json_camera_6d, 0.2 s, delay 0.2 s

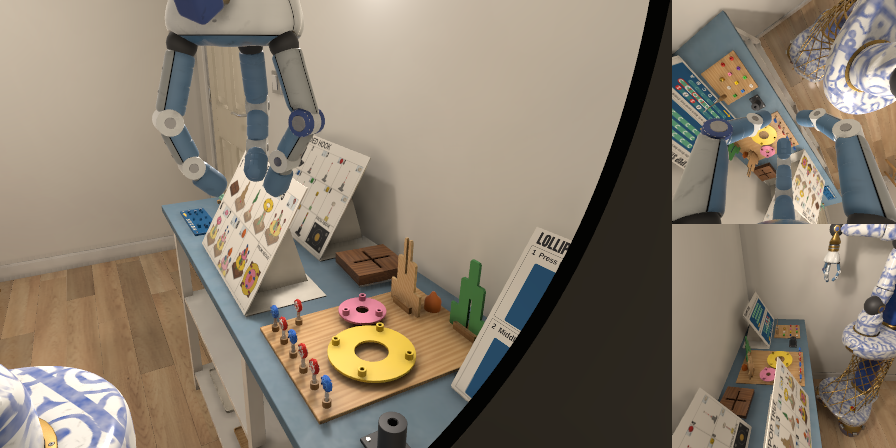R -66 -39 348, 0 93 37, -85 -20 49, 34, tips 0 -25 147, 21 12 147, -22 12 147. Base. Camera 1345, 0 -93 -37
{"arm": {"position": [-0.066, -0.039, 0.348], "rotation": [-0.523, 0.313, -0.793, -0.852, -0.196, 0.485], "gripper": 0.034, "thumb": [0.000, -0.025, 0.147], "index": [0.021, 0.012, 0.147], "middle": [-0.022, 0.012, 0.147]}, "base": [0.000, 0.000, 0.000]}

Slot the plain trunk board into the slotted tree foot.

{"arm": {"position": [-0.066, -0.040, 0.349], "rotation": [-0.523, 0.312, -0.793, -0.852, -0.195, 0.486], "gripper": 0.034, "thumb": [0.000, -0.025, 0.147], "index": [0.021, 0.013, 0.147], "middle": [-0.022, 0.013, 0.147]}, "base": [0.053, 0.079, -0.107]}
